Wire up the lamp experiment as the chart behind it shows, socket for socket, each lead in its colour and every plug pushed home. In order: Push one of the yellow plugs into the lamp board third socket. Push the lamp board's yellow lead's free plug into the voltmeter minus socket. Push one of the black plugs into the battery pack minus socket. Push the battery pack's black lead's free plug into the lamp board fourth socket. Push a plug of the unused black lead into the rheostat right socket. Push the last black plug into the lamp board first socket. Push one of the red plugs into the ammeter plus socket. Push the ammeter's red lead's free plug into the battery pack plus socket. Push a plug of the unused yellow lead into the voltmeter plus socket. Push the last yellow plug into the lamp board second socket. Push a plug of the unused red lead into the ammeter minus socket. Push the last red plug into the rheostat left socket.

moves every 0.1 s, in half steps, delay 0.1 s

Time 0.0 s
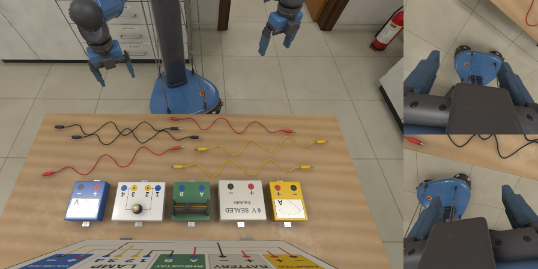C561 R430639382500600500408500460094e425603458 L569628407500600500408500460094e541590480

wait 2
B503500498
B506500496
L500500498 B509499494
B512499492
B515499490
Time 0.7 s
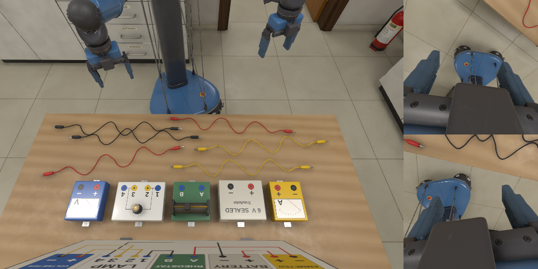C561 R429639380500600500408500461094e425603457 L568628404500600500408500461094e542590477

R500500498 B517499489
B519499487
B522499485
B524499484
B526498483
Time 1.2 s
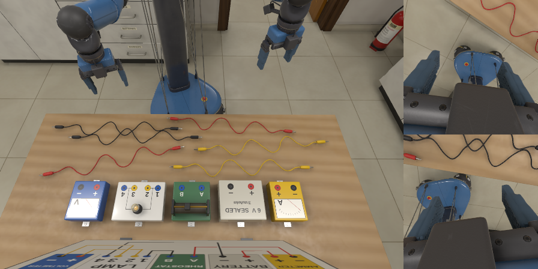C561 R425639372500600500406500466094e425603449 L565628388500600500406500466094e543590464

B528498481
B530498480
B531498480
B532497479
B533497478
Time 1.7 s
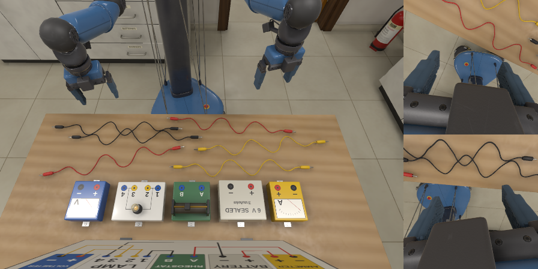C561 R419639359500600500404500473094e425603437 L560628365500600500404500473094e543590443

B534498477
B534498477
B534498477
B534497477
B534497477
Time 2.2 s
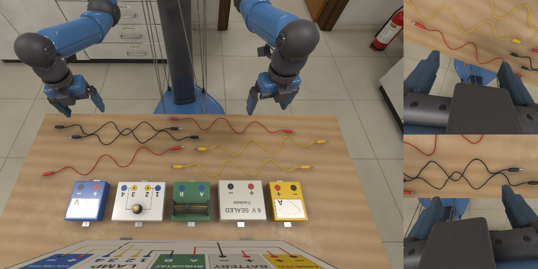C561 R410639346500600500402500482094e423603423 L551628339500600500402500482094e541590419

B534498477
B533498478
B532498479
B531498480
B530498480
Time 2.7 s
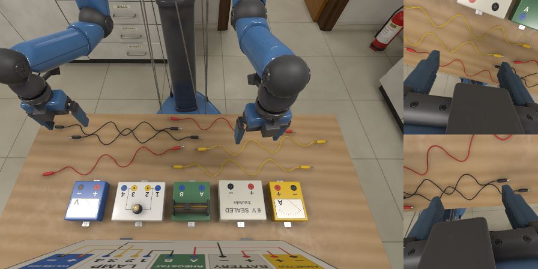C561 R400639334500600500400500490094e420603409 L540628315500600500400500490094e537590395

B528498481
B526498482
B523498484
B521499486
B519499487
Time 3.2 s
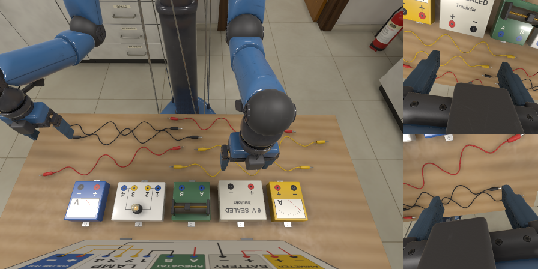C561 R392639325500600500400500497094e416603399 L530628296500600500400500497094e532590375

B517499489
B514499491
B512500492
B509500494
B506499496
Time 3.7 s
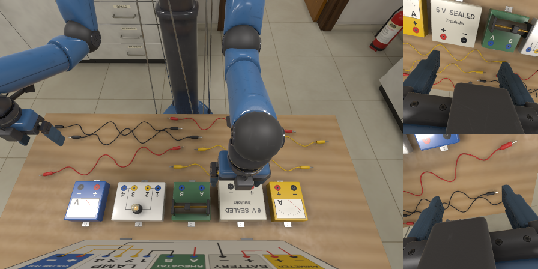C561 R387639320500600500400500501094e414603392 L524628286500600500400500501094e529590364

hold
hold
hold
hold
hold
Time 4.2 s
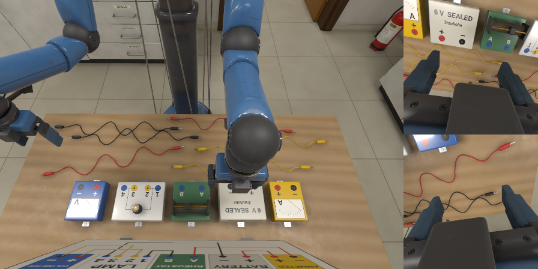C561 R386639320500600500400500501094e413603391 L523628286500600500400500501094e528590363

hold
hold
hold
hold
hold
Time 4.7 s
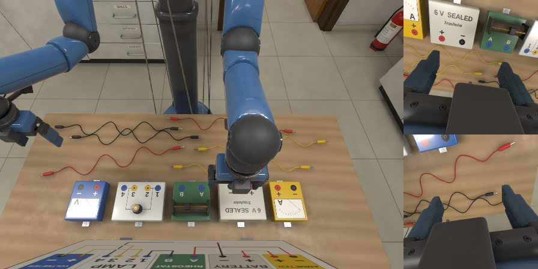C561 R386639319500600500400500501094e413603391 L523628285500600500400500501094e528590363

R501504502 L501504502
R500514500e500516500 L500514500e500516500
R500530500e499532498 L500530500e500532500
R500542500e500542500 L500542500e500542500
R500550500e501542502 L500550500e501544502
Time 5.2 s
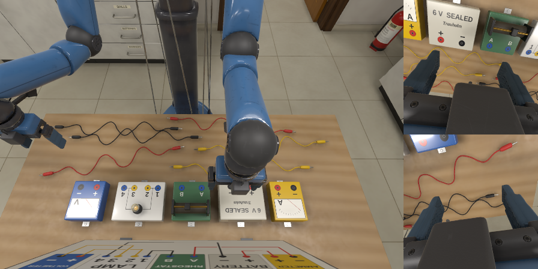C561 R386644320500600500400500501094e413607391 L523633286500600500400500501094e528593363

R500550500e501542502 L500550500e501542502
R500540500e500540500 L500542500e500540500
R500538500e500540500 L501538502e500540500
R500538500e500540500 L501538502e500540500
R501538502e500540500 L500538500e500540500
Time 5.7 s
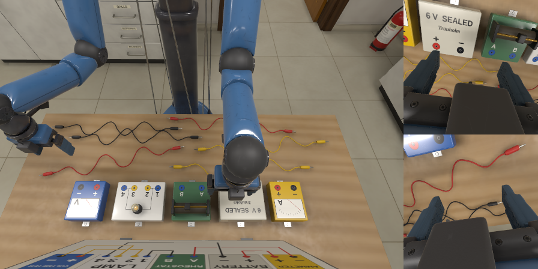C561 R386657319500600500400500501094e413618392 L523646286500600500400500501094e528605363

R500538500e500540500 L500538500e500540500
R500538500e500540500 L500538500e500540500
R500534500e499540498 L500534500e499540498
R500522500e498536496 L500522500e499534498
hold
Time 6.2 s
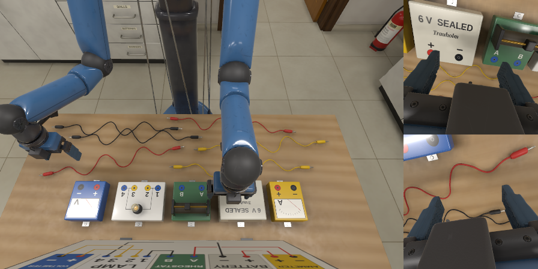C561 R386667319500600500400500501094e413630392 L523656285500600500400500501094e528616363

hold
R501500502
hold
hold
L517500508504516494460
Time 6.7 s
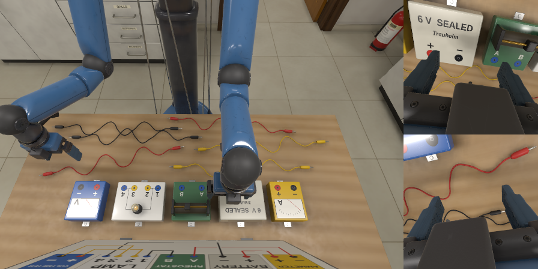C561 R386667320500600500400500501094e413632391 L523656285500600500400500501094e528618362

L536500519505532487460
L557502526502544480460
L572502532501552476460
L586502539505554472460
L595506544513554469465
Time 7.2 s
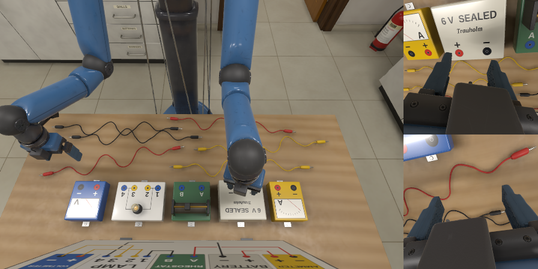C561 R386668319500600500400500501094e413632391 L537656292517599500409516538051e530621367

L599510549522554469500
L603512552531550471500
L604518551538546473500
L605524553540546476500
L604532551535550476500
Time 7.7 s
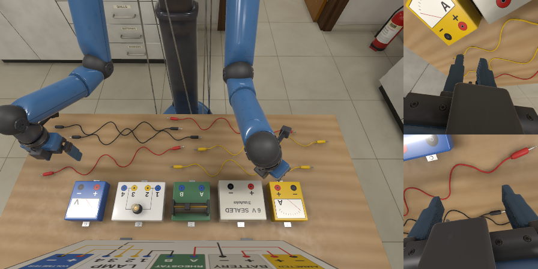C561 R386668320500600500400500501094e413632391 L565660306544589510443518580023e534627377

L603538547527554476500
L593548541522558475500
L582556535520556476500
L561560526516542482500
L542560517511526489500
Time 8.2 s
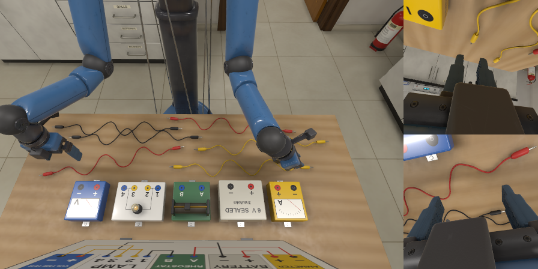C561 R386667320500600500400500501094e413632391 L590673318565576503492503600023e536633393

L525550509504512494500
L513536505
L506518504
hold
hold
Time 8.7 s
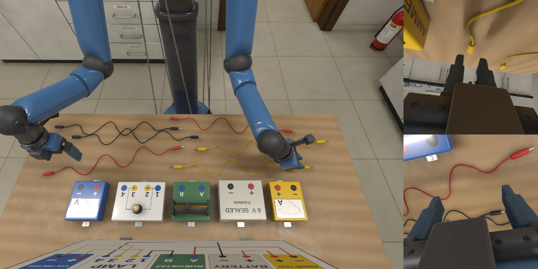C561 R386668319500600500400500501094e413632391 L595683320568573500500500600023e536634397

hold
L520510500
L539522499
L540532498
L534538498
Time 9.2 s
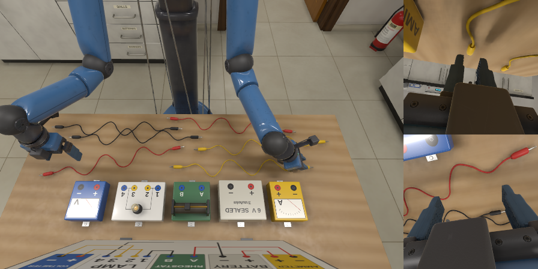C561 R386668320500600500400500501094e413632391 L600686320568573500500500600023e538634396

L522534501
L512524502
L504512500
hold
hold
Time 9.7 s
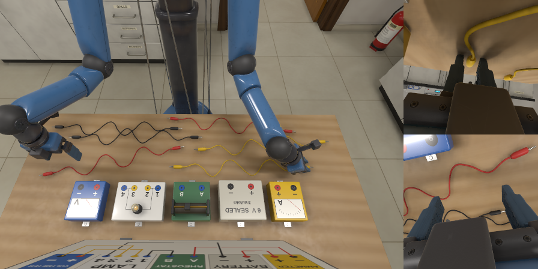C561 R386668320500600500400500501094e413632391 L605692320568573500500500600023e540633394

L500504500500500500477
hold
hold
hold
hold
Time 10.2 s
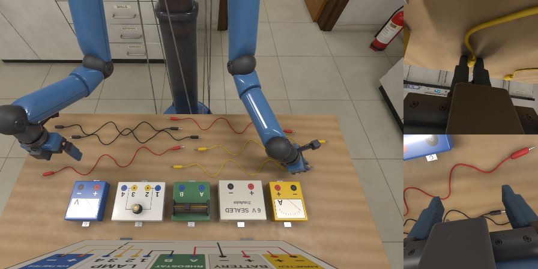C561 R386668320500600500400500501094e413632391 L605692320569573500500500600011e540633394

hold
hold
L502504499
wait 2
L490478502499500503500
L475452502498498505500
L443440505491490515500
L412442507485484526500
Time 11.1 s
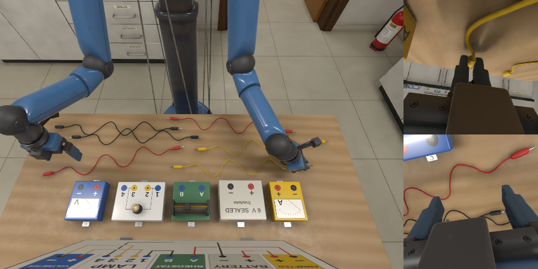C561 R386668319500600500400500501094e413632391 L602687320567574500499501600011e539634396

L392450507482480534500
L381460507481478536500
L378468504481478536500
L374476501483480536500
L374478500484482533500
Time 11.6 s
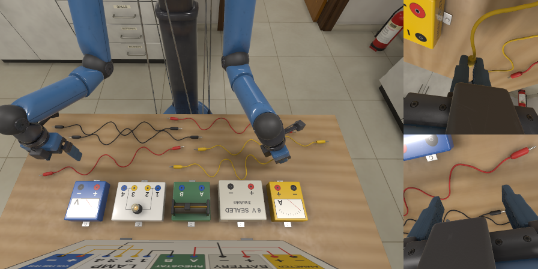C561 R386668320500600500400500501094e413632391 L573674321544590495479516596011e534635402

L372480500485482530500
L371484498485482530500
L372486496483482531500
L374486495483482531500
L371488494485484530500
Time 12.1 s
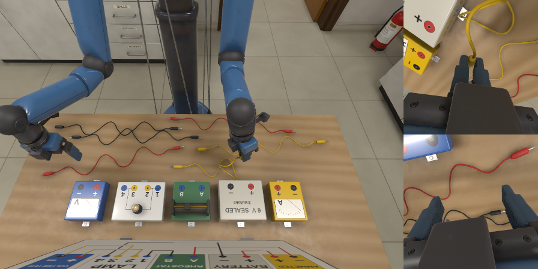C561 R386668320500600500400500501094e413632391 L538669320518597485458522588011e531636405

L370490490485484530500
L371492488483482531500
L372494485484482533500
L369494484484482533500
L370496481482482534500
